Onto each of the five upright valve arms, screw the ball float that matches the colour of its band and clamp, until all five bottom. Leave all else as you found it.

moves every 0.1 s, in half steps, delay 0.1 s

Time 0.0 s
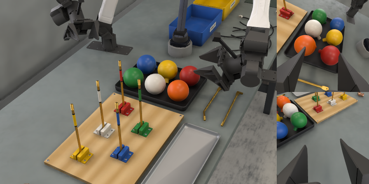C537 R447675573522550416412472460075 L546675522420548536533485593075

hold
L496498502493506499500
L492494506482514500500
L487492509473522500500
L483492515466528499500
L481494521464532500500
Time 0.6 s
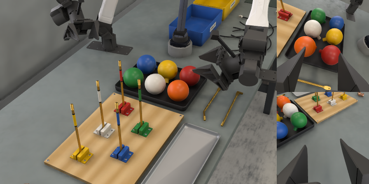C537 R447675573522550416412472460075 L545675523422551537538491592075

L482496522462534499500
L483494520461534502500
L483494520461534502500
L485494519461534502500
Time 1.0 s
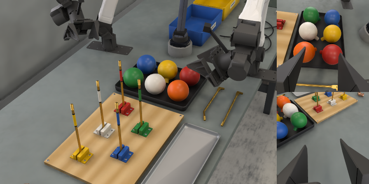C537 R447675573522550416412472460075 L542675526430558541555508583075

L485494519462534504500
L487494518462534504500
L487494518462534504500
L487492518462534505500
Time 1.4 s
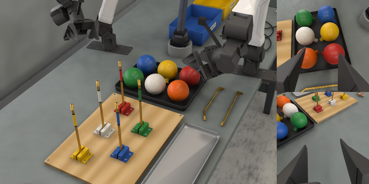C537 R447675573522550416412472460075 L540674530437565541569525568075

L486492516462536505500
L486490516462536505500
L486490516462536505500
L486490516463534507500
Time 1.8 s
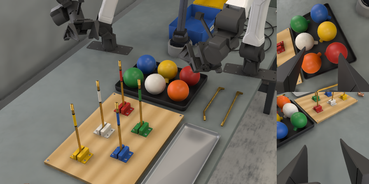C537 R447675573522550416412472460075 L538674534443572540580538546075

L486490516465534506500
L486488516464534509500
L485486514464536509500
L485484514464536509500
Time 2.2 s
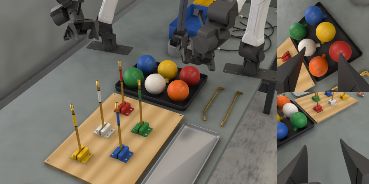C537 R447675573522550416412472460075 L535673537448577537585547521075

L484482513462536510500
L487482513465534511500
L485482514465534511500
L485482514465536511500
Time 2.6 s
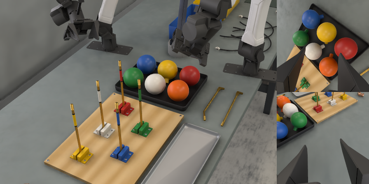C537 R447675573522550416412472460075 L533671540451581532584553494075

L482480513465536511500
L484478513466534513500
L484476513466534513500
L484476513464534514500
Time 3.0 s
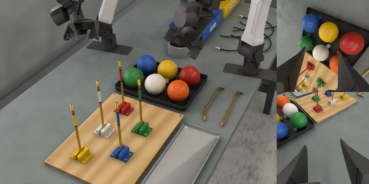C537 R447675573522550416412472460075 L531669542453584527577554467075

L481474512464536514500
L481474512465536515500
L479476513465534515500
L479492515467534514500
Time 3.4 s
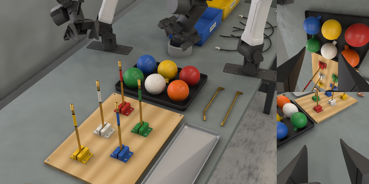C537 R447675573522550416412472460075 L528666545452585522565551443075

L479512517468534512500
L477526516468534512500
L474532515468534512500
L474534515468534512500
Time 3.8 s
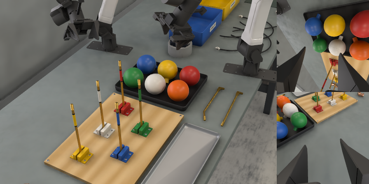C537 R447675573522550416412472460075 L525667548450585516548542423075

L471530517469534514500
L470528520469534514500
L471524522470534515500
L469522522468534516500
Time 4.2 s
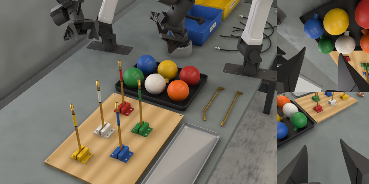C537 R447675573522550416412472460075 L520673551446584511528530409075

L470522524468534516500
L471520526468534516500
L471518528469534518500
L471516530469532518500
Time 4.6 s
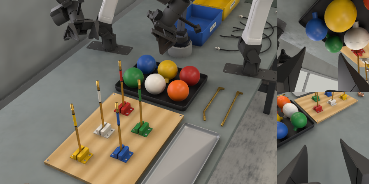C537 R447675573522550416412472460075 L515677555441580507507514401075

L470516533470532520500
L469524531471530517500
L467538528473526513500
L470548520479520511500
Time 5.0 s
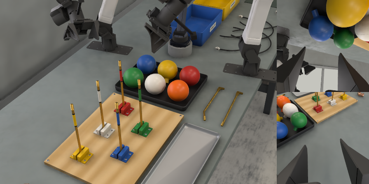C537 R447675573522550416412472460075 L510680560434575506488497401075

L475554513487514505500
L485544505492508502500
L492528502
hold
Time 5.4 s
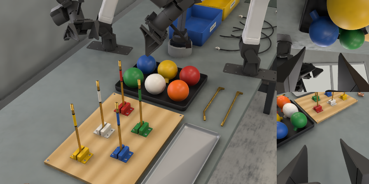C537 R447675573522550416412472460075 L505686563430571505479487403075

hold
L500514500
L497524499499500498500
L493536499
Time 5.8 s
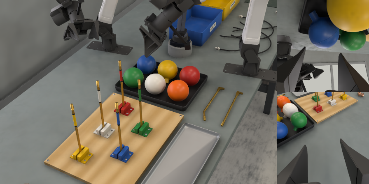C537 R447675573522550416412472460075 L505687563430571505479487403075

L488544499
L488548499
L491548496
L494548492
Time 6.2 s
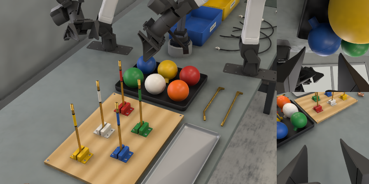C537 R447675573522550416412472460075 L503693563430571505479487403075

L497546490
L500542491
L502536495501500497500
L503530496
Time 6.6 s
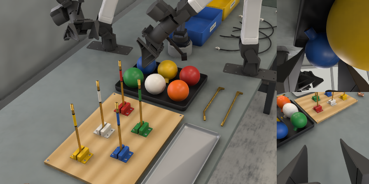C537 R447675573522550416412472460075 L502699562430571505479486403075

hold
hold
hold
L504512498501500497492
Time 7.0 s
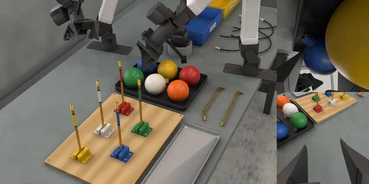C537 R447675573522550416412472460075 L502701562430571505480487403075

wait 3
L504512498499500498492
hold
hold
L497468495498500501500
